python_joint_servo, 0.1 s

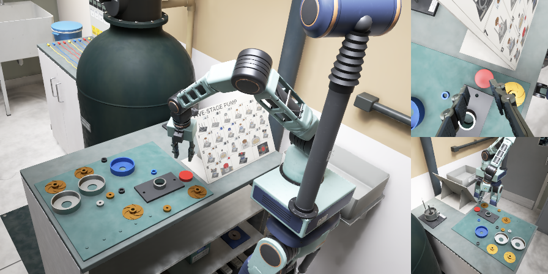R joints -80 44 -56 115 30 40 65, 430 196 138, 17 -22 -96, -82 -57 -1, 44. Torso joints 447. Base. Camera -464 913 974, 62 -57 -55, -64 -77 8
arm.servo_j([-1.395, 0.761, -0.976, 2.008, 0.529, 0.695, 1.127])
arm.gripper.move(0.044)
torso.move(0.447)
base.move(0.000, 0.000, 0.000)

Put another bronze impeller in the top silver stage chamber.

arm.servo_j([-1.514, 0.763, -0.990, 2.132, 0.572, 0.633, 1.189])
